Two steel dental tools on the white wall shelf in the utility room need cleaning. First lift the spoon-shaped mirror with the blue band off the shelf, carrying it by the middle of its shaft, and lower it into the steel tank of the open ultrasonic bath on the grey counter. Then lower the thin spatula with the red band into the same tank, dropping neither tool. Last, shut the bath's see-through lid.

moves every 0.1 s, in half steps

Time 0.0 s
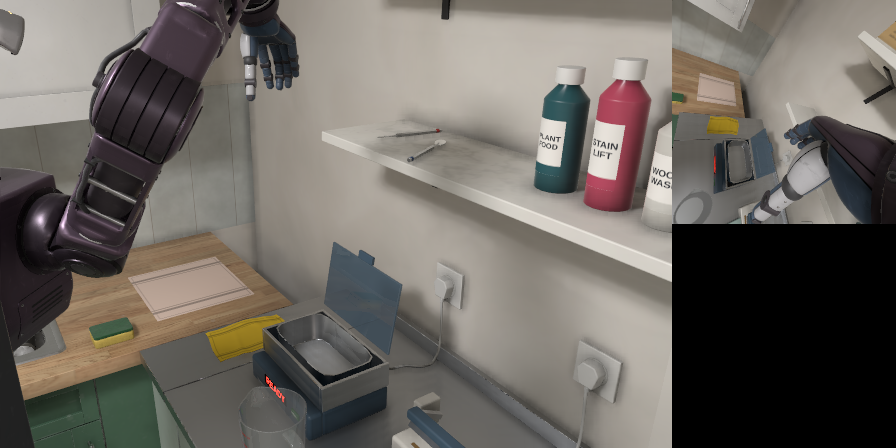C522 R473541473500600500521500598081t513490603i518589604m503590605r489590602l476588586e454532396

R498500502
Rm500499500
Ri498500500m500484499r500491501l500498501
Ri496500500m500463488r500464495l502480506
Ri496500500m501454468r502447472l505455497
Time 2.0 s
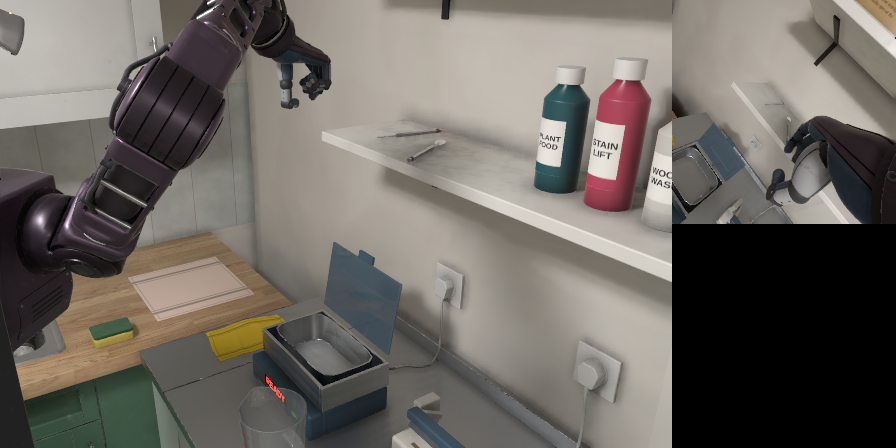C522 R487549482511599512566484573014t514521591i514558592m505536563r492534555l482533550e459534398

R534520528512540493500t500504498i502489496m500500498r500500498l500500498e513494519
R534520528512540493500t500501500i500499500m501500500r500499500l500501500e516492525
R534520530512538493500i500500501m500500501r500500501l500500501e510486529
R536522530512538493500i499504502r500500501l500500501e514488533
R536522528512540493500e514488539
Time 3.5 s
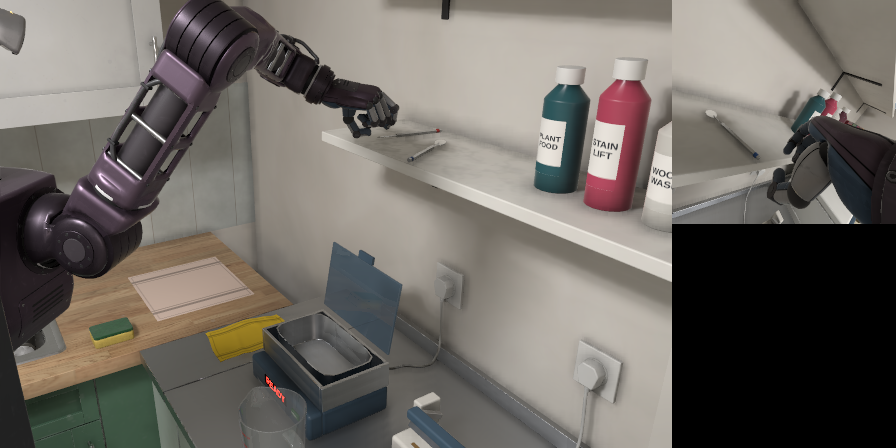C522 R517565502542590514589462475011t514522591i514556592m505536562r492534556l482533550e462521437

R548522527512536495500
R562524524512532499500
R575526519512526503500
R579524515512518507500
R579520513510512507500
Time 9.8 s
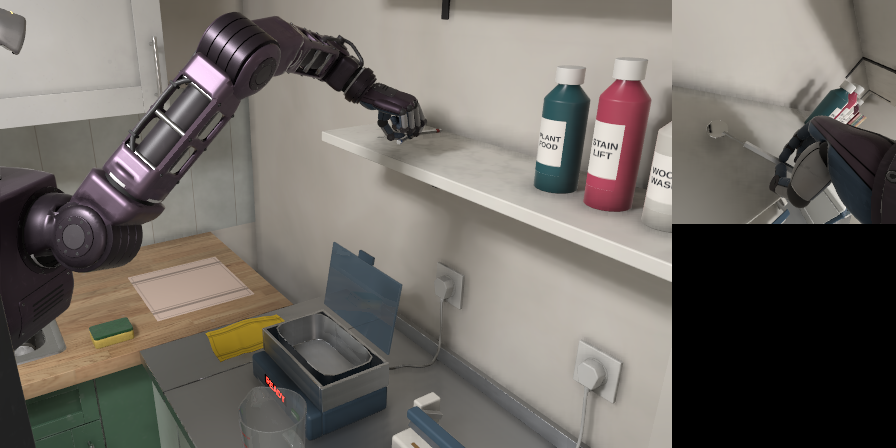C522 R531571514530595506590474465000t515528590i516543592m505537556r492535550l482534545e467527458

R461500486501462492500t501505498i501496498e517496417
R463500488501460492500m500500499r500501499l500500499
R461500490501460492500i501495497m500500498
R459500491501460492500t501505498r499501498l500500498e517514427
R459500491501462492500t501506498i501494497m500501498e527530424
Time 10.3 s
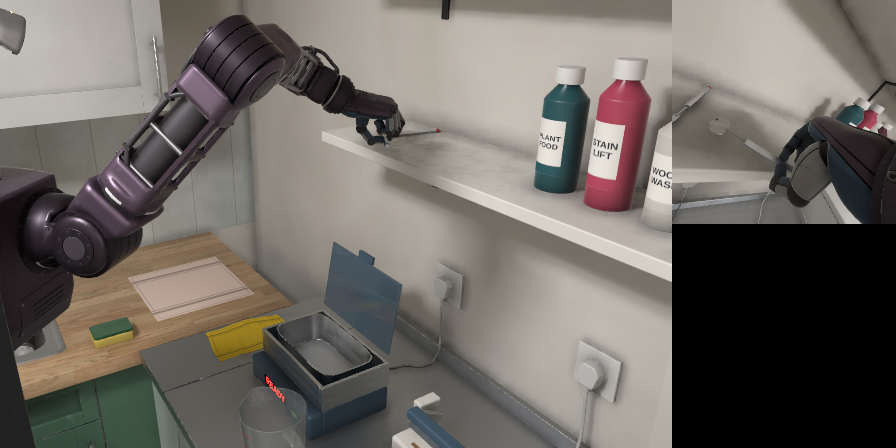C522 R521571511533592520594466500000t515528590i516543592m505537554r492536548l482534544e470527438

R463500490500462492500r500501498l500501499
R465500490500462492500
R463500490501460492500
R459500491501460492500
R461504492500462492500
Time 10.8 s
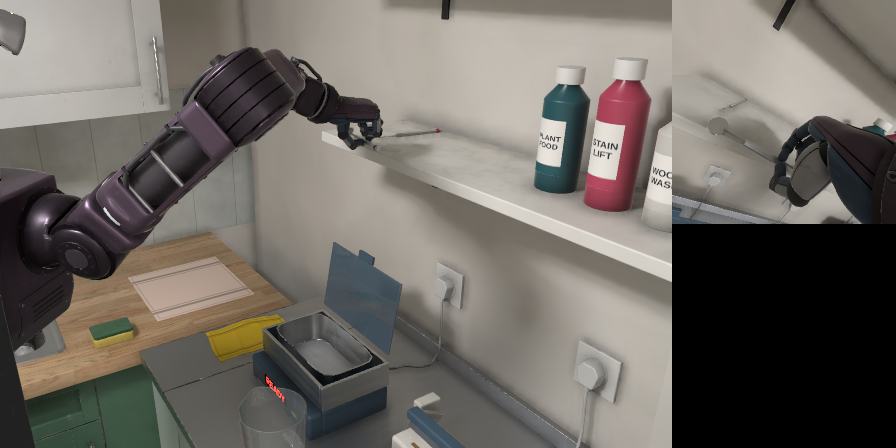C522 R512571509531589532586459531000t515528590i517543592m505538553r492536547l482535543e474535421

R464520498500462492500
R464542508502462494500t500505498i500495497
R469572520502468496500t500503498i500497498r500499501
R476594532500474498500m500499502r500499502l500499502
R478608537500478500500m500499503r500499502e548566523
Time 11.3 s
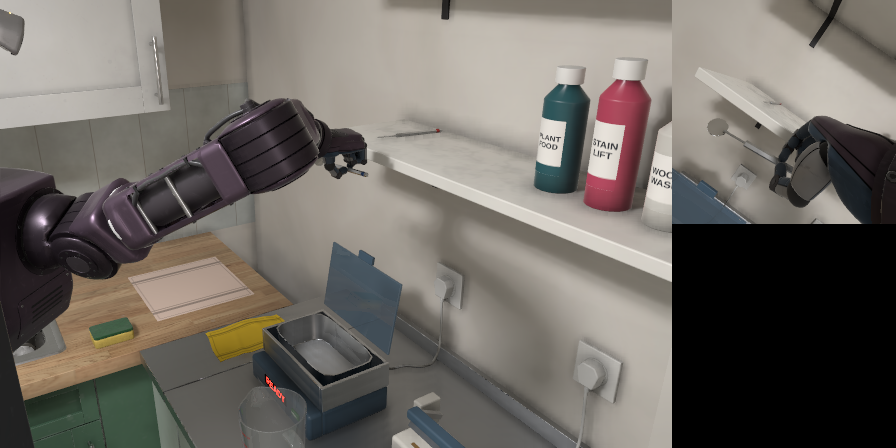C522 R505587513525588540572455553000t515528590i516543592m505537554r492535549l482535544e481547415

R480608539500480500500r500499502l500499502
R480608537500480500500
R478608535500480500500
R480606531498484502500
R482608529496486502500
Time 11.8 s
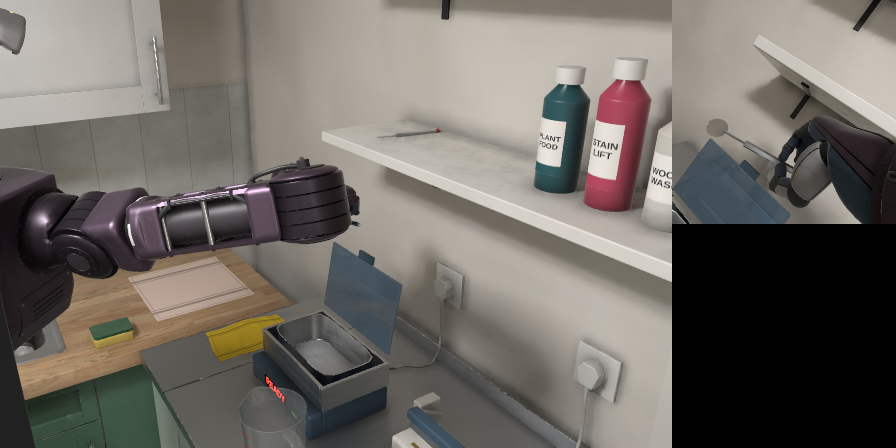C522 R500614522518589543563456564000t515528590i516543592m505537556r492535550l482534545e491567423

R486612527494492504500
R489612523492498504500
R493610514488506507500
R495610508487512509500
R494614504485516509500
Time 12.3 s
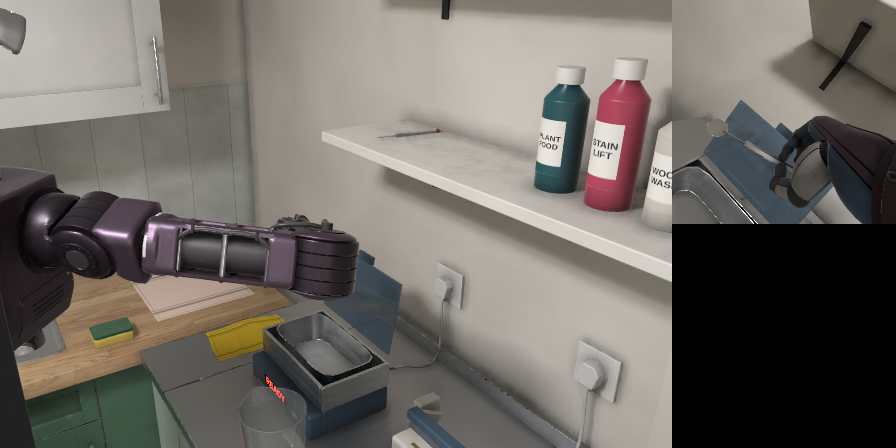C522 R499643526513593534567466566000t515528590i516543592m505537556r492535550l482534545e494591431

R496612504483516509500e486602527
R498608502481516509500t501505498e482594527
R498602502483516511500i500496498e478582527
R498584502487514509500t501506498m500500499r500501499l500500499e482558525
R498564502488512505500i501495497m500500498l500501499e483544521
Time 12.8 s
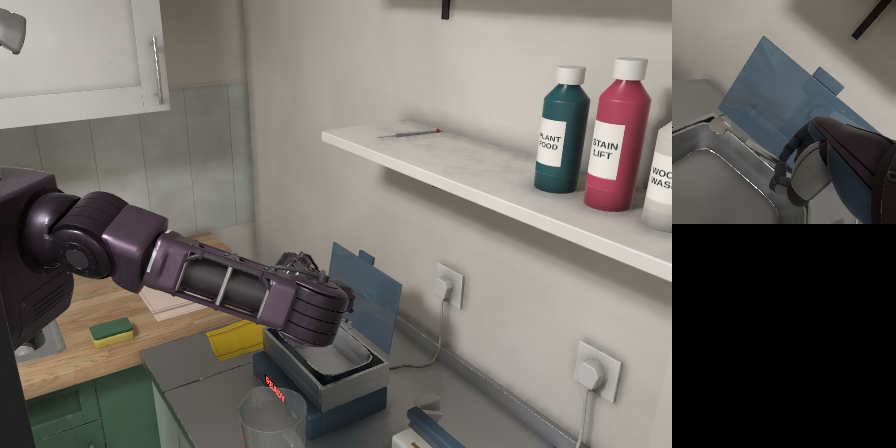C522 R499669526508598519578481560000t515528590i516543592m505537556r492535550l482534545e490612437

R498534500t501506497r500501498l500501498
R496510500498502500500m500501498
Rt501503498i500497498m500501500l501500500
Rt500503499m500500501r500499501l501499501
Rm500499502l501499502
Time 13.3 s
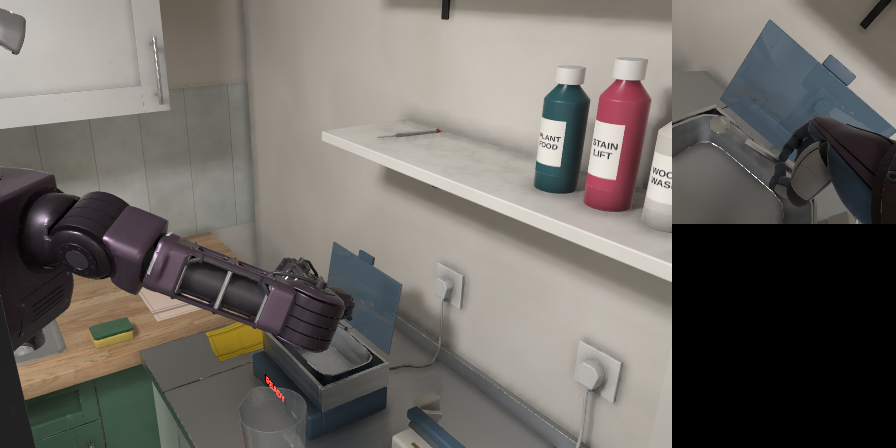C522 R498671526508598517579483559000t515528590i516543592m505537555r492535549l482534544e489616439

Rm500499502r500499502
R498504500
R498532500
R498562498
R498584498
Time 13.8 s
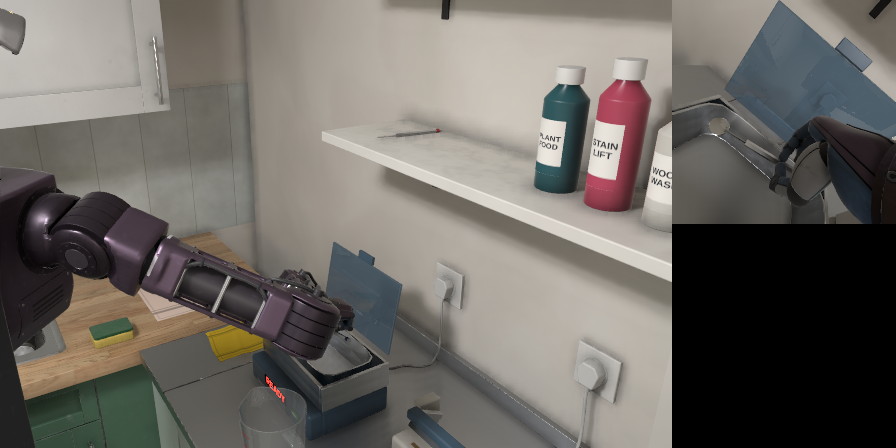C522 R499680526508598517579483559000t515528590i516543592m505537556r492535550l482534545e487619440

R498588500
R498576500
R496558500t501505498
R496544500i501496498m500500499r499501499
R498532498t501505497l500501499
